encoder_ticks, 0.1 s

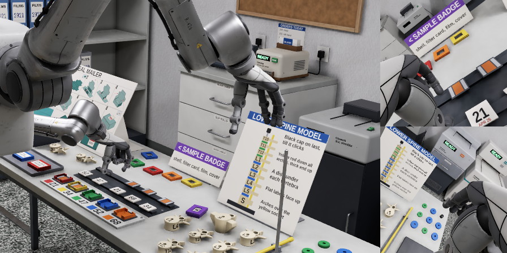R joints 4 139 -23 138 71 -19 68, 487 -427 400, 0 0 -100, 100 0 0, 104, tips 9 -10 133, 25 112 135, 7 113 135, -11 113 131. L joints 22 46 -52 117 10 -73 69, 566 217 57, 1 -3 -100, -100 -4 -1, 22, tips 15 -24 123, 17 -77 123, 7 -47 80, -11 -43 71. Torso joints 812. Base. Camera -470 -1332 782, 62 73 -29, 77 -64 5
2099,3627,1792,3615,2853,1827,2822,104,9,-10,133,25,112,135,7,113,135,-11,113,131,2295,2568,1456,3377,2167,1221,2829,22,15,-24,123,17,-77,123,7,-47,80,-11,-43,71,812,0,0,2048

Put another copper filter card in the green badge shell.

2101,3629,1791,3616,2856,1829,2821,104,9,-10,133,25,112,135,7,113,135,-11,113,131,2355,2527,1439,3308,2187,1212,2818,22,15,-24,123,17,-77,123,7,-47,80,-11,-44,71,812,0,0,2048
